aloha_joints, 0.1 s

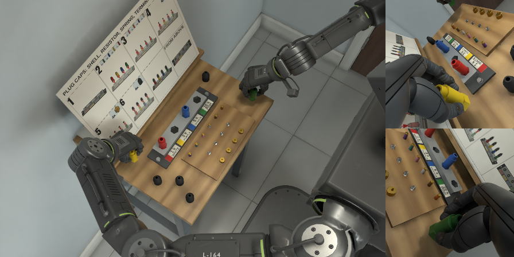R joints 37 65 -74 129 26 -50 46, 390 -172 81, 0 -1 -100, 86 51 0, 15, tips 12 24 105, 20 51 106, 5 52 105, -8 33 50, -18 33 45. L joints 68 38 -83 63 115 -67 -82, 559 181 105, 0 0 -100, 10 99 0, 16, tips 13 -25 104, 20 -53 105, 5 -53 105, -8 -34 51, -17 -33 46. Torso joints 792. Base. Camera 187 399 1189, 24 -32 -92, -83 -56 -2
[1.186, 0.658, -1.446, 1.106, 2.008, -1.168, -1.436, 0.19, 0.013, -0.025, 0.104, 0.020, -0.053, 0.105, 0.005, -0.053, 0.105, -0.008, -0.034, 0.051, -0.017, -0.033, 0.046, 0.654, 1.134, -1.298, 2.257, 0.455, -0.879, 0.811, 0.19, 0.012, 0.024, 0.105, 0.020, 0.051, 0.106, 0.005, 0.052, 0.105, -0.008, 0.033, 0.050, -0.018, 0.033, 0.045, 0.792, 0.000, 0.000, 0.000]

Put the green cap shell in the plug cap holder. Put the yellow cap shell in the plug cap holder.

[1.243, 0.714, -1.505, 1.349, 1.926, -0.976, -1.051, 0.01, 0.013, -0.032, 0.102, 0.019, -0.049, 0.104, 0.005, -0.050, 0.103, -0.008, -0.034, 0.050, -0.017, -0.033, 0.045, 0.778, 1.009, -1.327, 2.126, 0.581, -0.889, 0.706, 0.01, 0.013, 0.032, 0.102, 0.019, 0.047, 0.104, 0.005, 0.048, 0.104, -0.008, 0.034, 0.049, -0.018, 0.034, 0.045, 0.792, 0.000, 0.000, -0.001]
